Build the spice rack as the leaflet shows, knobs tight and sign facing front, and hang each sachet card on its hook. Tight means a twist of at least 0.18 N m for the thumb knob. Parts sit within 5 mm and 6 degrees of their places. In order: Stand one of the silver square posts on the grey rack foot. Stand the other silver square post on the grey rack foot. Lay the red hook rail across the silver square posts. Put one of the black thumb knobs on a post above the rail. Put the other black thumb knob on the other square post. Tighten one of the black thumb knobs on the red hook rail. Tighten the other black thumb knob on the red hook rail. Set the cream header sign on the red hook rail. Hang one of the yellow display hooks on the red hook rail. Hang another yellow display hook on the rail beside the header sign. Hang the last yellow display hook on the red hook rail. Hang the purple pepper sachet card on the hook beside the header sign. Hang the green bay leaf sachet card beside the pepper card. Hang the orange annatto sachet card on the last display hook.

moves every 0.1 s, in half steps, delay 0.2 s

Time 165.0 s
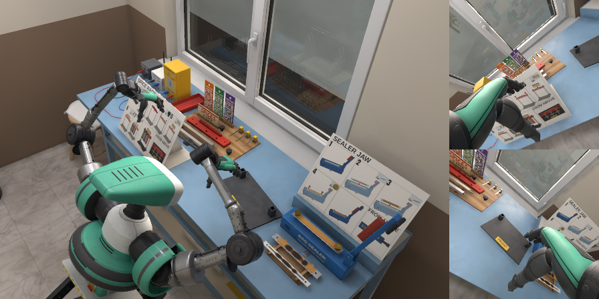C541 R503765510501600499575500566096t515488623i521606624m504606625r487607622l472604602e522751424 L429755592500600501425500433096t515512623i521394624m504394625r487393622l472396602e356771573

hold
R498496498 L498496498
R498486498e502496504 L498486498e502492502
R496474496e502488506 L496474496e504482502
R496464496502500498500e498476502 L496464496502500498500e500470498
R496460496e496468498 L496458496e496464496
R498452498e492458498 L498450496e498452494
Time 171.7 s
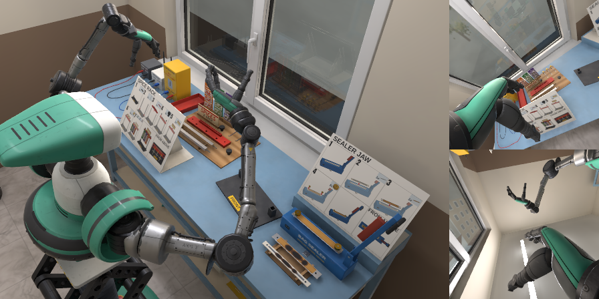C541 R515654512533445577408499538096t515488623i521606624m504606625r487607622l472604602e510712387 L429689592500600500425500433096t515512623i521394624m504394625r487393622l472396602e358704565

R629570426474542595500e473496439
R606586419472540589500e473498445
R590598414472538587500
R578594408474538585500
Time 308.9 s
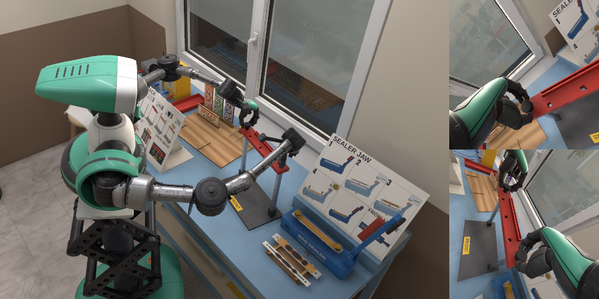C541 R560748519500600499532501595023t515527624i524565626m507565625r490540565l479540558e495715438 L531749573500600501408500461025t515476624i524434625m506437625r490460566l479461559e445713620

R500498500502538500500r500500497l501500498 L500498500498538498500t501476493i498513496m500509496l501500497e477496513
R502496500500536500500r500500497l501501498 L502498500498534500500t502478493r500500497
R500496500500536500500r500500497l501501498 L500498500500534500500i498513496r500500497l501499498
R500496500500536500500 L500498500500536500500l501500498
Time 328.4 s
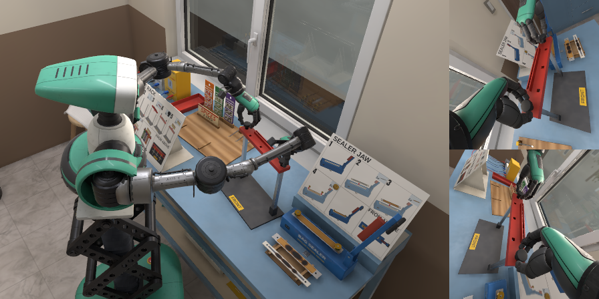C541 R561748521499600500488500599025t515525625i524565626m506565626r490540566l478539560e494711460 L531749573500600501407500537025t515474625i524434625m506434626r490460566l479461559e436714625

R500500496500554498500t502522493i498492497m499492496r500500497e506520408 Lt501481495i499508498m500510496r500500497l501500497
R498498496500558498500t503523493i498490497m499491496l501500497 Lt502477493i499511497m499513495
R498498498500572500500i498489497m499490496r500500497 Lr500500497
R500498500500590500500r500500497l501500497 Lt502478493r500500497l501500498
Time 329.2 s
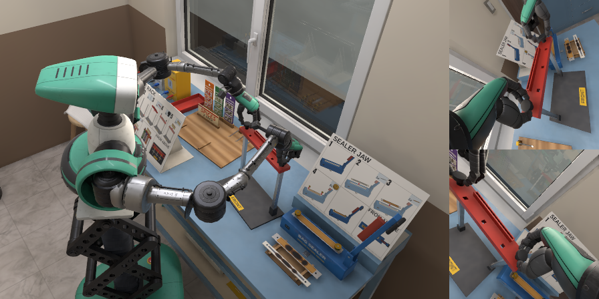C541 R561748521500600499577501564022t512528624i524564625m506564625r490540560l479539555e494712436 L531749573500600501407500537021t515471624i524434625m506436625r490460561l479461555e436714625

R500498500500614500500m500489496r500501498l500501498 Lr500499497l500499498
R500498500500616498500e504478586
R500498500500616498500t511521493r500501498
R498498502500616500500i498488496m500493497r499501498l500501499 Lr499499499l500499499
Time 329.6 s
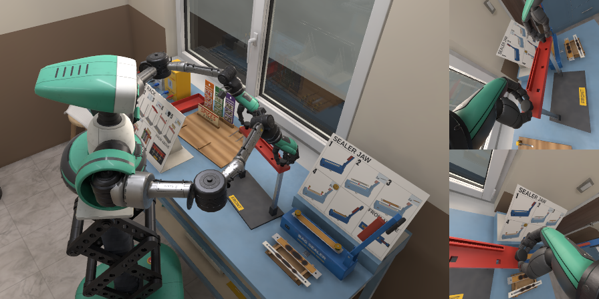C541 R561749520500600500600500492019t509529623i524564625m506562624r490541558l479540552e495707446 L531749573500600501407500537021t515471624i523435625m505436625r490459558l479460552e436714625

R496498506498592500500t513520494m500497499
R496498508498548500500t514519494i498488496m500501500r499501499l500501499
Rt516517495i497488496r500502499l500501499 Lr500499499l500499499
Rt509518495i498488497m500495499
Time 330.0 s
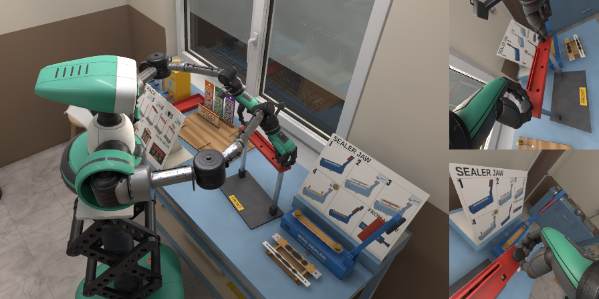C541 R561748519501600499577498436011t507534622i524563625m506556622r490542556l478541551e493706464 L531749574500600501407500537021t514471624i523434625m505435625r490458557l478459552e436714624

hold
R500498510t509515495i499489497m500497499r500500501l500500501 Lt501489497i499505499m500506498
R503498512t509504499i499497499m500506501r500500503l500500503 L498500500t501500500i500500501m500501500r500500501l500501501
R503500514t509491502i499506500m500515503r500498507l501498506 Lt500501500i500499500m500499500
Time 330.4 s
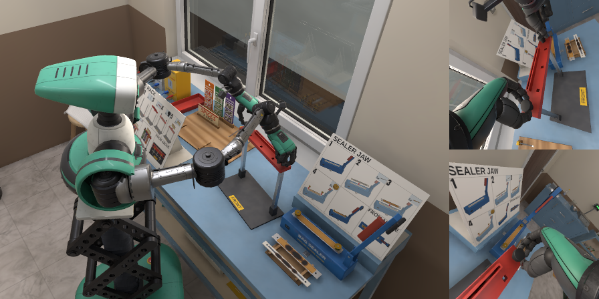C541 R561748519501600498576498436010t506534622i524563625m506555623r490543556l478542551e493706465 L531749574500600501407500537021t514471624i523434625m505435626r490458556l478458551e436714624

Rt509487502i500509500m500517503r500498508l501497507 L500500500t500502500i500499500m500499500
R501500512502474502500t511487502i500509500l500499503e505492476 L500500500500498500500t500502500i500498499m500498499
R500500506500432502500t508492501r500498503l500500502e514494421 L500500502500492500500t500503500i500498500m500498500
R498500498500398504500t502497500i500501500r500500502l500500502 L498500500500488500500t500505500i500494500m500494500r500501502l501501502
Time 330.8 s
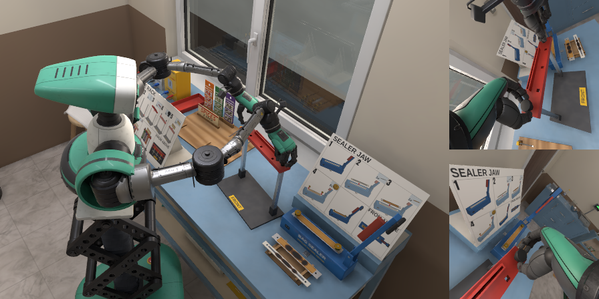C541 R561748521501600499580498440034t514523624i524571625m506571625r490541564l478539558e493706465 L531749574500600501407500536026t514474624i523432625m505433626r490458557l478459552e436714624

R496498496502384504500t499501500l500500502 L498498496500488500500t501504500i500494500m501495500l501502503
R494498498502380502500i500499500r500500501l501500501e501514398 L500496496500488500500t501503500i500496500r500501506l501501505
R494500500502380502500l501500501 L500498500500488500500i500501500r500501505
R496498500502382502500 L500500502500488500500r500500503l501501503
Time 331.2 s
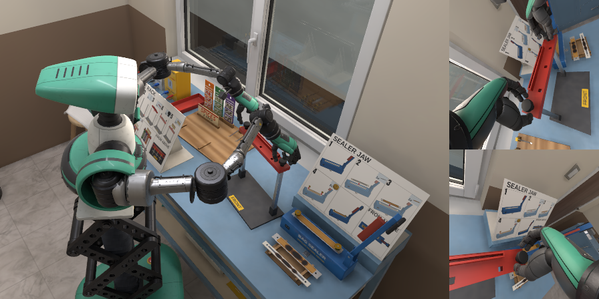C541 R561748521500600499599500511037t516520624i524572625m506573625r490540566l478540559e495707443 L531749574500600501404500528036t515478624i523426625m506428626r490459560l478461555e436714625

R498500500504386502500 L500502502500488500500r500500502l500500502
R500498500504406500500 L500500500500490500500r500500502l500500502
R500498498504446500500
R500498500 Lr500500502
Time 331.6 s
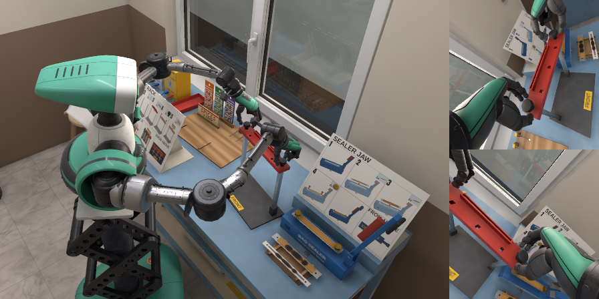C541 R560748521500600499564501577036t515521624i524572625m506573625r490540566l479539560e494713436 L531749574500600501402500521036t515478624i523428625m506427626r490459564l478461558e436714625

hold
hold
hold
hold
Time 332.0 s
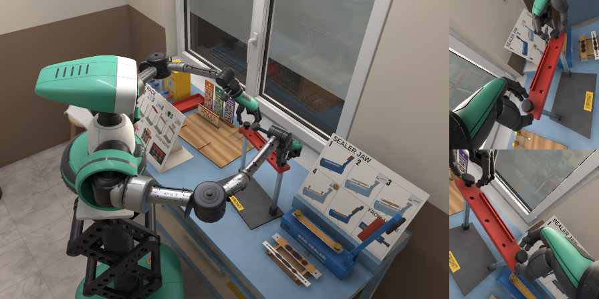C541 R560748521500600500558500582036t515521624i524572625m506573625r490540566l479539560e494714436 L531749574500600501402500520036t515478624i523428625m506427626r490459566l478461559e436714624

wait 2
Rt500505500i500495500m500495500 Lt500496500i500505500m500506500
R500502500
Ri500495500m500495500 Lt500496500i500505500m500506500
R500500500500502500500t500504500i500495500m500495500 L498500500500502500500t500496500i500505500m500506500
R500498500500518500500t500499500i500495500m500495500e498488492 L498500500500516500500i500505500m500506500
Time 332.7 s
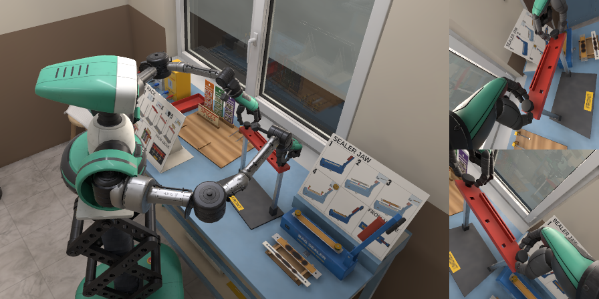C541 R560748521500600500558500582028t515525624i524567625m506568625r490540566l479539560e494714436 L531749574501600501402500520027t515475624i523432626m506433626r490459566l478461559e436714624

R500498500500534500500i500495500m500495500 L500500500500532500500t500501500i500500499m500506499
R500498500500544500500i500494500m500500499 L500500500500542500500t501487497i499507498m500506497r500500499e500498500
R500500500500546500500t501511498i499497499m500497499l500500499 L500500500500544500500t502472490i498514495m500511494r500500497l501500497
R500500500500546500500t502527492i498492497m500491496r500500497l500500498 L500498500500544500500t502469488i498515495
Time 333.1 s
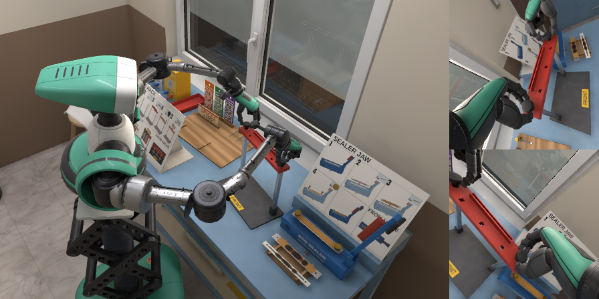C541 R560748521500600500573500569025t515523625i524562626m506564626r490540566l479539560e494711435 L531749574500600501407500538023t516475624i523434625m506438625r490459566l478461559e436714625

R500498500500544500500t504537486i497487494m499484493l500500497 L500498498498540500500t501474491i499514496r500500497
R500498500500528500500t505531489i498488495m499486494r500500497 L500498498498526500500t500471489i498518494m499512495r500500497l501499498
Rt508533487i498487495m499483492r500500497l501500498 L500498496500512500500t499468487i498521493m499513494l501499498
Rt510537484i497486494m500482491r500500497l501501498 L498498496t498465484i497523492m499514493r500500497l500500498
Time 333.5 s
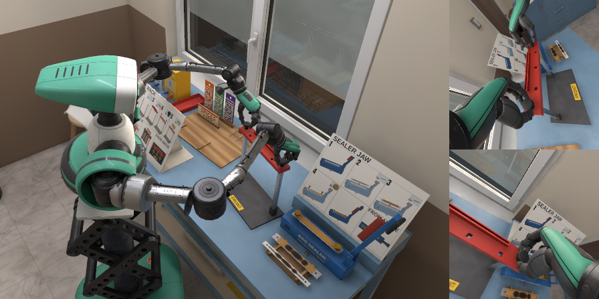C541 R560749521500600500589500546021t510527624i524561625m505564625r490540563l479540557e494709436 L531749574501600500420500560020t520471624i523433625m506439624r490460562l479461556e437715624

Rt511538483i497485494m500481491r500500497l501501498 Lr500500497l500500498
R502498500500504500500r500500497l500500498 Lt497465484m500513494l500500498
R502498500500518500500l500500498 L498498498500508500500r500499497l500499498
R500498500500532500500t511538484r500501497l500500498 L498498496500516500500
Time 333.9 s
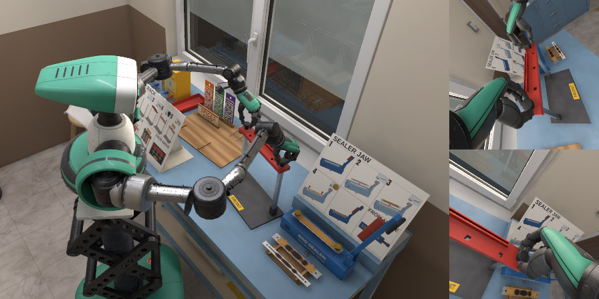C541 R560749521500600500589500545020t511527624i524561625m506564625r490540560l479540555e494709437 L531749574501600501421500561019t519471624i522433625m505440624r490460559l479460553e437715624

R500498500498540498500 L498500496500520500500
R502498500498542498500t513538483m499480490l500501498e501486524 L500500496500520500500t496466484r499499499l500499499
R502498500500542500500 L498500498500522502500
R502498500500540500500t517538483r499501499 L498500496500520502500t493465484m501512494r499499499
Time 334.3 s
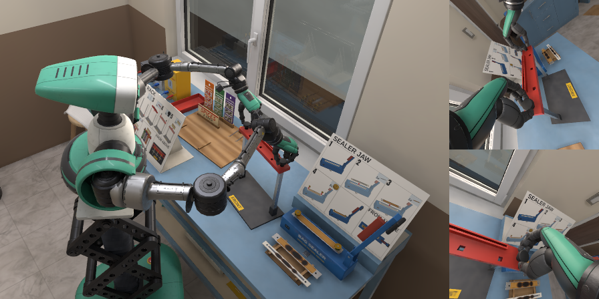C541 R560749521501600500597500522020t508528624i524559624m507565625r491541558l479541552e495708440 L531749574501600500428501569018t521470624i521433626m505441624r490459557l479459552e439715623

R502496498500528500500 L498498496500514500500
hold
Rt519539482m498479489r500502499 Lt490466484i500524491m500511494r500499499
hold
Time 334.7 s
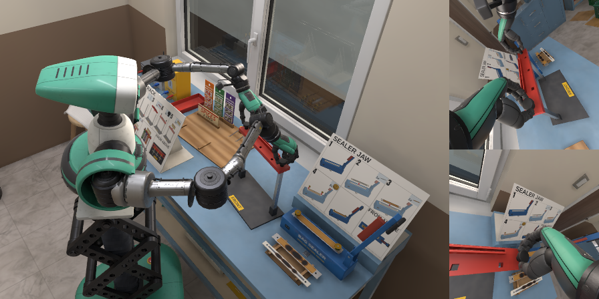C541 R561749521500600500600500504019t508528623i524559624m508565625r490541557l478541551e495707444 L531749574501600500434501575018t521470624i521433626m506441624r490458556l478458551e440716623

R498498498500500500500t520539482 L500498498500500500500
hold
Rt520539481i496486494m495478488 Lt490465484i496522492m500511495
L498498498
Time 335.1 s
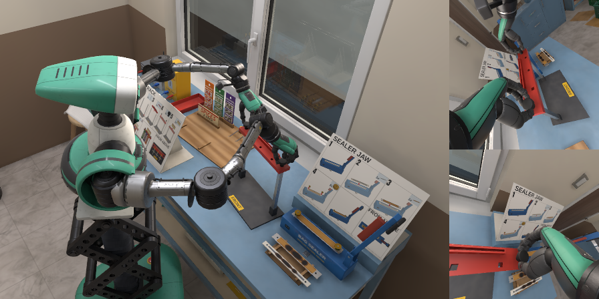C541 R560749521500600500600500505020t510528624i525559624m510565625r490543556l478541551e495707443 L531749574501600500434501575018t520470624i525434626m506441624r490457556l478458551e440716623

R500498500500500500500 L500498500500500500500
R500498498t518539482m500479490 Lt494467485
Rt512537482m501481491 Lt514478490i496523492m499514493
Rt491517492i498487495m500484494 L494498506t513486494
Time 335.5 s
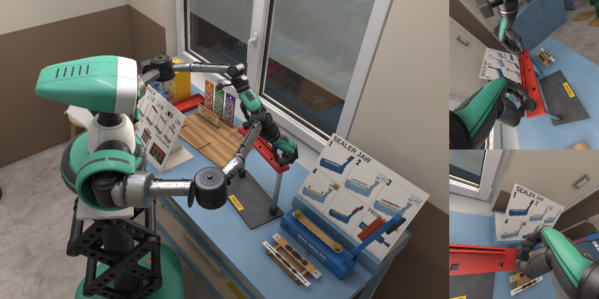C541 R561749521500600500600500506000t530547617i523555623m505559623r490543556l478541551e495707443 L532749573501600499434501575000t505449615i524439624m507443623r490457556l478458551e440716622

R490496500t489510496i498486495 Li496518493
Rm499489496 Lt510486492i496518493m495517492
Rt490510495m500489495
Rt491511493i498485494m501488494 Li497519493
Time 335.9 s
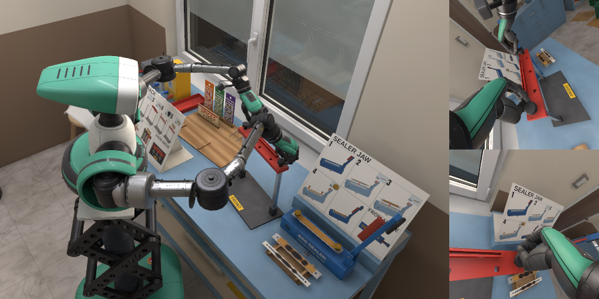C541 R562749520501600500600499505000t530555615i522554623m504552622r490543556l478541551e495707443 L532749573501600500434501575000t508447616i523443624m510443625r490457556l478458551e440716622

Rt494510494i498486495 Lt509487492
Rt493500499i499494499m501496498r500499502l500500501 Lt507498497i496511495m496511495r500501502l500500501
Rt492479506i502508502m500511502r500499504l501498505 Lt505518505i498497499m497497500r500502507l500501503
Rt491466507i501518503m500520503r500497507 Lt503532506i498485500m497483502r500502506l501503506
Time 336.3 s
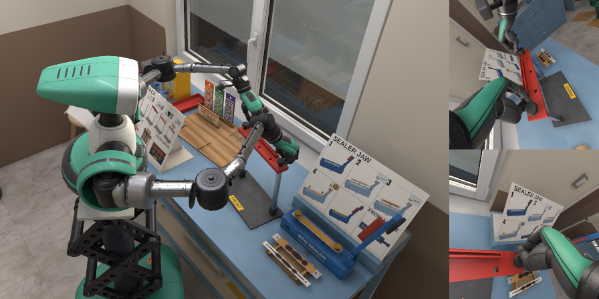C541 R562749520501600500600499505000t528554615i519554624m507551622r490543556l478541551e495707443 L533749573501600500434501575000t510448616i526444625m510443625r490457556l478458551e440716622

Rt491465508m500522503r500498507l501498506 Lt502535507i499484500m498482502l501502507
Rt488463508i502514501m500514502r500499505 Lt505538508i498485501r500500502
Rt487467506m500505501r500500502l500500503 Lt504517503i499494500m499495500r500500502
Rt492489502r500500502 Lt502502501m500500499r500500502
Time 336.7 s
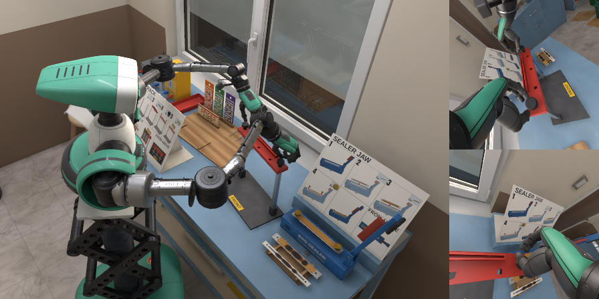C541 R560748522500600500600500505033t521524622i521571627m506573625r490540564l479539558e495707444 L531749575501600500434501575039t513480622i524428625m507426627r490459562l479461558e440716623

Rt499503500 Lt500495500m500501499r500500502l500500501
Rt502509500i501499499 L502500500t500494500r500500502
hold
R500496502500502500500 L498498500500502500500t500498501
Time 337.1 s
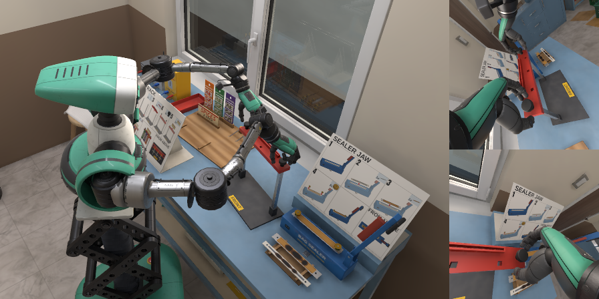C541 R561749521500600500600500505042t514516623i523574626m506573625r490540566l479539559e495707443 L531749574501600500434501575041t515482623i523427625m507426626r490459565l478461560e440716623

R502492502500504500500t500502501 L496496496502504502500t500498501m500501499
R502488500 L496490494
R500484500 L498484498
R498474492 L494472506500498500500
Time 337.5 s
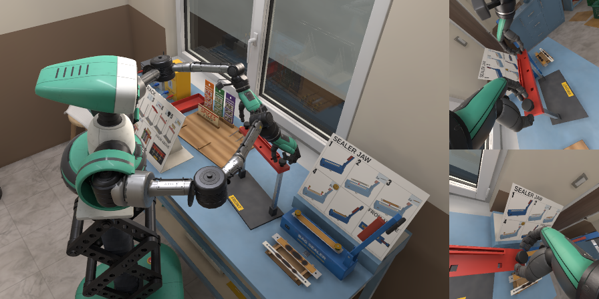C541 R561747521500600500600500503038t515520624i523573626m506573625r490540566l479539559e495706444 L531748574500600501435499576038t515480624i523427625m507427625r490459565l478461560e441716622

R493462480 L489464519500492500500
R486458455500498500500 L476464539498482498500
R481458429 L465474558498474498500
R473462401500496500500e480486405 L454498580498464498500
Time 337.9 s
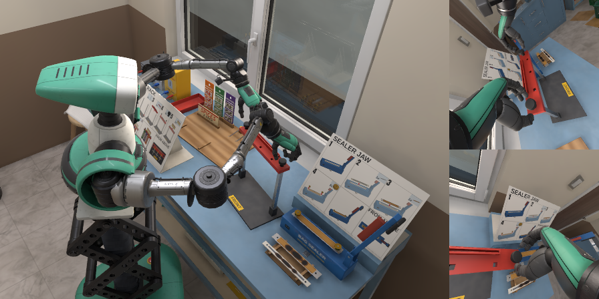C541 R560741517500600500600500504038t515521624i523573626m506573625r490540566l479539559e494704440 L529742577500600500431500572037t515479624i523427625m507427625r490459565l478461560e437714624

R469466383500496500500 L452524592496456500500
R466468375500494500500 L453548600496452500500
R464470374 L457564602498454502500
R466470373500496502500 L461570602498454502500
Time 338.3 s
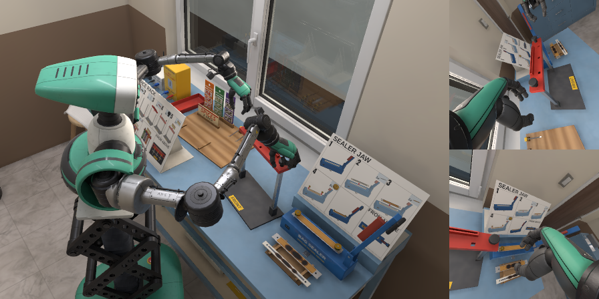C541 R554734495501600500600499506038t515521624i523573626m506573625r490540566l479539559e488703419 L520746595502600498413502549037t515479624i523427625m507427625r490459565l478461560e419714630

R466470373500496502500e433502403 L461572602498452502500
R466470371498494502500e428502413 L461572600498452500500
R464470372e424504419 L459572600500454500500
R466468373500496502500e421506428 L459570602500454500500
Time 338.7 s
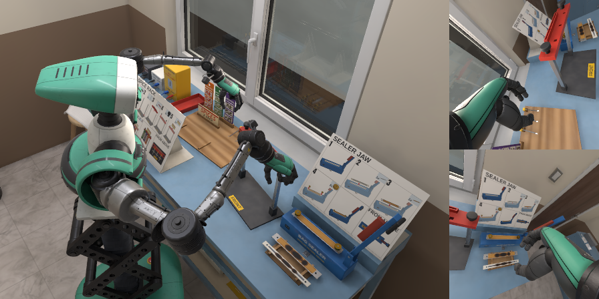C541 R547728469501600500600499509038t515521624i523573626m506573625r490540566l479539559e475704398 L512760616501600497402502518037t515479624i523427625m507427625r490459565l478461560e404713631

R466470373500496502500e419508438 L459572602498452500500
R466468373500494502500 L461570602498452500500
R466470373 L461572600498454500500
R466470373500496502500 L461572602500454500500
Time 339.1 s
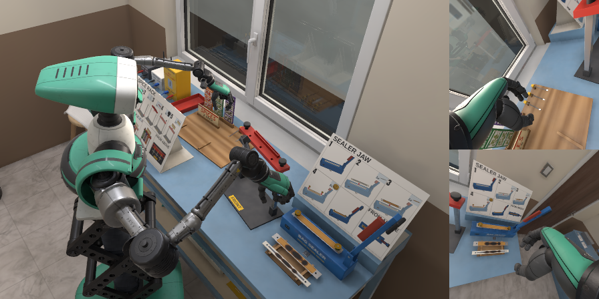C541 R540722444501600500599499513038t515521624i523573626m506573625r490540566l479539559e458706385 L503775637503600496401502485037t515479624i523427625m507427625r490459565l478461560e395712630

R466470375498496502500 L459572602500452500500
R469472385498496500500 L459572600498452502500
R473476401500496500500 L461570600498452502500
R481482429 L464566592500456500500
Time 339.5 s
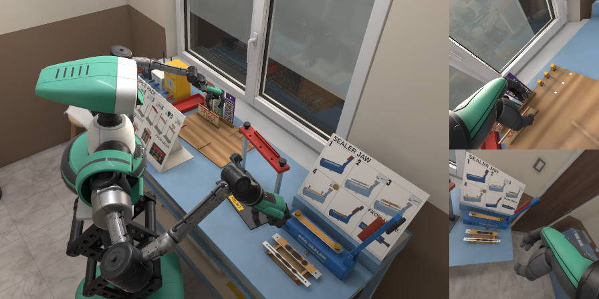C541 R534716419501600500599499515038t515521624i523573626m506573625r490540566l479539559e444708379 L495790657504600495411501454037t515479624i523427625m507427625r490459566l478461560e394712630

R490488454 L470556579500462500500
R495494478 L479542559500472500500
L488526539500482500500
R500500500498498500500 L495514516
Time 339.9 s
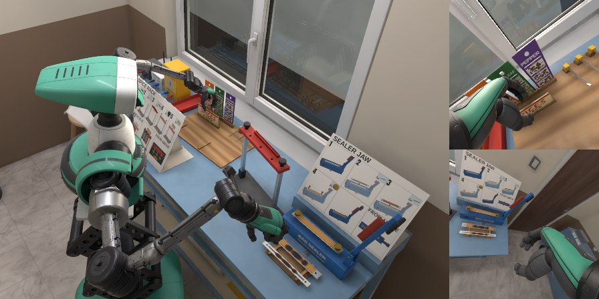C541 R531713408501600500599499516038t515521624i523573626m506573625r490540566l479539559e439709377 L488801673505600495427500432037t515479624i523427625m507427625r490459566l478461560e398715631

hold
L500498500
L500498500
hold
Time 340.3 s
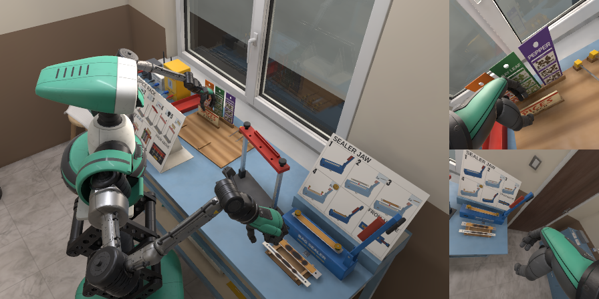C541 R531713408501600499598500517038t515521624i523573626m506573625r490540566l479539559e439709377 L488803676505600495429500430037t515479624i523427625m507427625r490459566l478461560e399715631

hold
L504510502t500495500i500504500m500505500
L506522502500500502500
L506530502m500505500
L504528504t500496500i500504500m500505500
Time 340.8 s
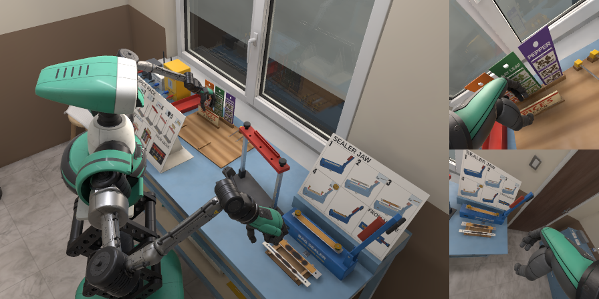C541 R531713408501600499599500517038t515521624i523573626m506573625r490540566l479539559e439709377 L488805676504600495429500430031t515476624i523429625m507431625r490459566l478461560e400716631

L502522502t499496500m500505500
L500512500t499496500i500504500m500505500
L500506500t500496500i500504500m500505500
Lt500496500i500504500m500505500
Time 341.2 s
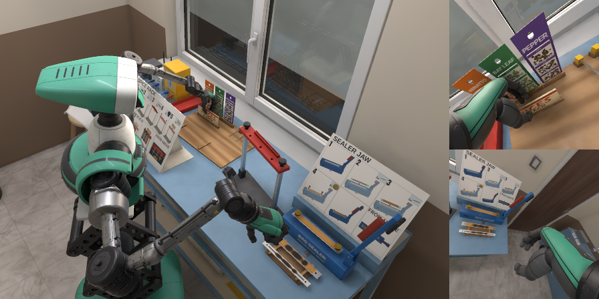C541 R531713408501600499599500517038t515521624i523573626m506573625r490540566l479539559e439709377 L489809676504600495429500430021t515471624i523433625m507436625r490459566l478461560e403718631

L500500500t500496500i500504500m500505500
Lt500496500i500504500m500505500
Lt500496500i500504500m500505500
Lt500496500i500504500m500505500
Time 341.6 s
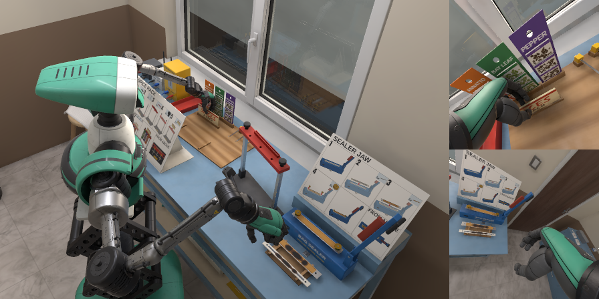C541 R531713408501600499599500517038t515521624i523573626m506573625r490540566l479539559e439709377 L489810676504600496429500430011t515467624i523438625m507442625r490459566l478461560e403718631

Lt500495500i500504500m500505500
Lt500495500i500504500m500504500
Lt500500499i500504500m500501500
Lt500501499i500504500
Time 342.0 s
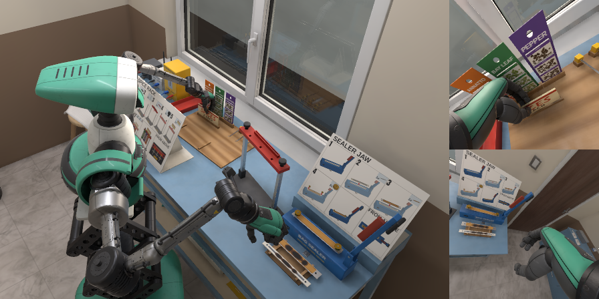C541 R531713408501600499599500517038t515521624i523573626m506573625r490540566l479539559e439709377 L489810676504600496429500430003t515463625i523443625m507447626r490459566l478461560e403718631

Li500505500
L500498500t500498500i500501500m500502499
L500492500t501490498i499502499m499505498r500500499l501500499
L500482500t502483494i499504497m499509495r500500497l501500497
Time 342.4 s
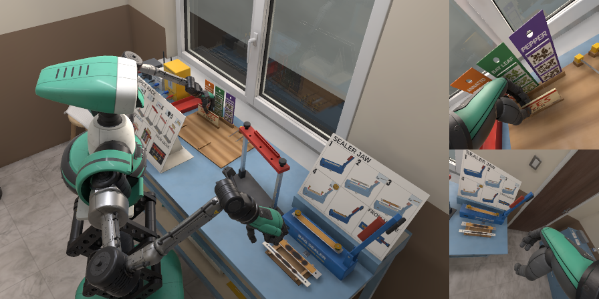C541 R531713408501600499599500517038t515521624i523573626m506573625r490540566l479539559e439709377 L489810676504600496429500430003t515465624i524447626m507447626r490459566l478461560e403718631

L500470500t502479492i498508496m499511494
L500460500t502481492r500500497
L500458500t502482493r500500497l501500498
L500464498l501500498
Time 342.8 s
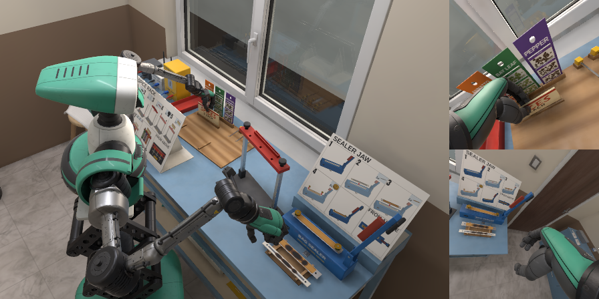C541 R531713408501600499599500517038t515521624i523573626m506573625r490540566l479539559e439709377 L489804677504600496429500430000t516461624i523447624m508448625r490460563l479461557e401716631

L500478500t501482493r500500497l500500498
Lr500499497l500500498
hold
Lr500499497l500499498
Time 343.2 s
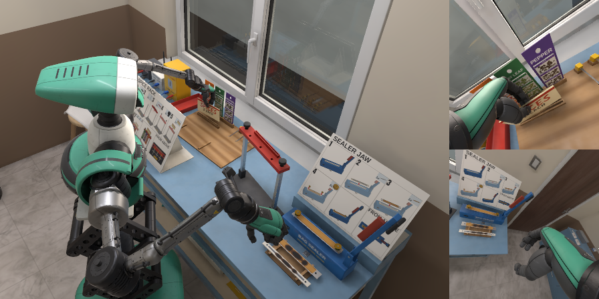C541 R531713408501600499599500517038t515521624i523573626m506573625r490540566l479539559e439709377 L489800676504600496429500430000t516461624i523447625m508448625r490459559l479461554e399715631

L500498498
L506492490
L513484477500502500500m497511494r500499499l500499498
L524470457
L535456436500504498500
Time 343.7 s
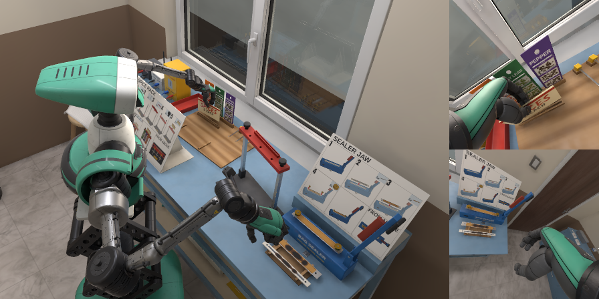C541 R531713408501600499599500517038t515521624i523573626m506573625r490540566l479539559e439709377 L490798674504600496429500430000t516461624i523447625m508448625r490458557l478459552e399715631

L546444418500506498500
L552438408498508498500
L556434401498508498500
L556434401498508498500
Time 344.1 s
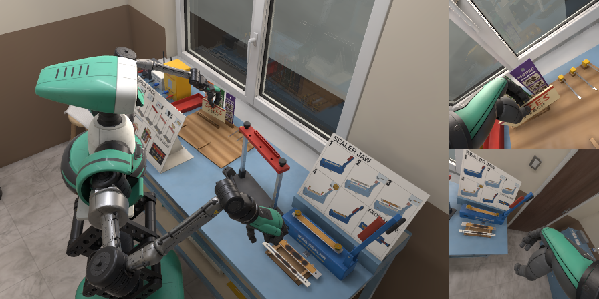C541 R531713408501600499599500517038t515521624i523573626m506573625r490540566l479539559e439709377 L499788659505600495426501433000t515461624i523447625m505448625r490458556l478459551e398713631

L558434401498508498500
L558436403498508498500
L556436403498508498500
L556434401498506498500
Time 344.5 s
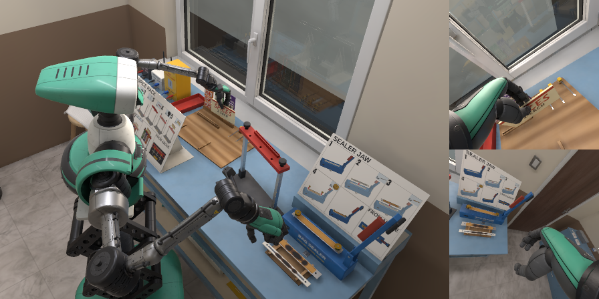C541 R531713408501600499599500517038t515521624i523573626m506573625r490540566l479539559e439709377 L510775639507600494423501437000t515461624i523447625m505448625r490458556l478459551e403715631

L556434401498506498500
L556434401498508498500e572510493
L556434403498508498500e578504488
L558434401498508498500e581500484
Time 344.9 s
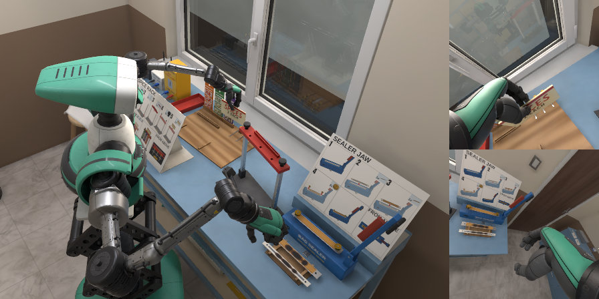C541 R531713408501600499599500517038t515521624i523573626m506573625r490540566l479539559e439709377 L522761619508599493420502440000t515461624i523447625m505448625r490458556l478459551e415717630

L556436401498508498500
L556434401500508498500
L556434401500508498500t500482493m500510495r499499499l500499500
L556434401498508498500
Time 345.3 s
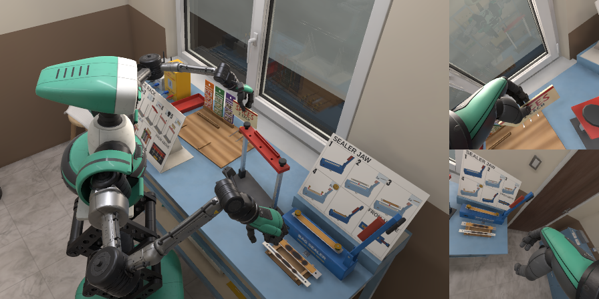C541 R531713408501600499599500517038t515521624i523573626m506573625r490540566l479539559e440709377 L533748599509599492417503445000t515461624i523447625m505448625r490458556l478459551e432717626

L556436401498506498500
L552436402498506498500
L543444396500508496500e572472445
L533452392500508496500
